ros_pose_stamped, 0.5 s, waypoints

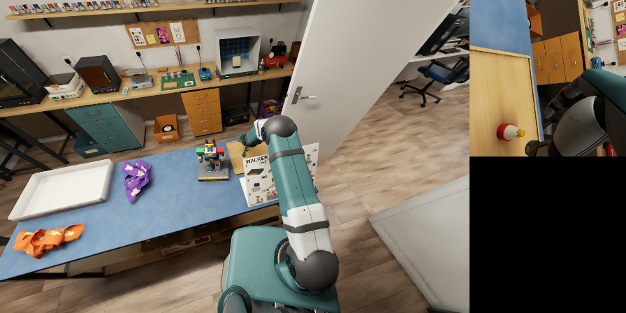R 711 199 893, 37 -31 -87, 63 78 -1, 22, tips 15 21 124, 15 73 125, 6 44 74. Base. Head 7 53. Camera 14 183 1686, 59 8 -80, 13 -99 0
pose: {position: {x: 0.7108, y: 0.1985, z: 0.8927}, orientation: {x: 0.321, y: 0.913, z: -0.088, w: 0.235}}
gripper: {position: 0.0221}
thumb: {thumb_x: 0.0148, thumb_y: 0.0211, thumb_z: 0.1241}
index: {index_x: 0.0153, index_y: 0.0727, index_z: 0.1255}
middle: {middle_x: 0.0065, middle_y: 0.0436, middle_z: 0.0745}
base: {forward: 0.0000, left: 0.0000, turn_left: 0.000}
head: {pan: 0.128, tilt: 0.933}

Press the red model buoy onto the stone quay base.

pose: {position: {x: 0.7173, y: 0.1938, z: 0.8690}, orientation: {x: 0.360, y: 0.907, z: -0.084, w: 0.199}}
gripper: {position: 0.0213}
thumb: {thumb_x: 0.0147, thumb_y: 0.0213, thumb_z: 0.1240}
index: {index_x: 0.0153, index_y: 0.0724, index_z: 0.1255}
middle: {middle_x: 0.0065, middle_y: 0.0436, middle_z: 0.0741}
head: {pan: 0.130, tilt: 0.933}
